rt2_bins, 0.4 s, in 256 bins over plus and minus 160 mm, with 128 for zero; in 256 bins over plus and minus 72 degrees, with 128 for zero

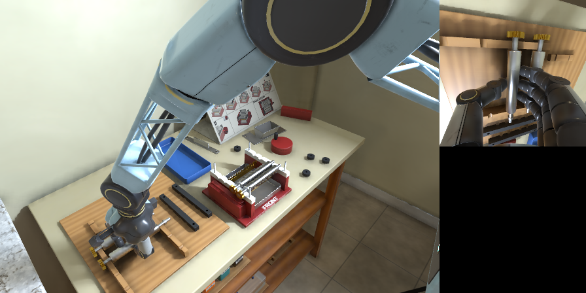R 761 343 41, 29 -5 -96, 94 -16 30, 19, tips 0 -22 175, 30 20 178, 0 20 177, -30 20 178. Base. Camera 274 586 697, 50 -64 -59, -80 -60 -3

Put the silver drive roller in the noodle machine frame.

0 127 127 144 128 128 128 248 128 128 128 128 128 128 128 128 128 128 128 128 128 128 128
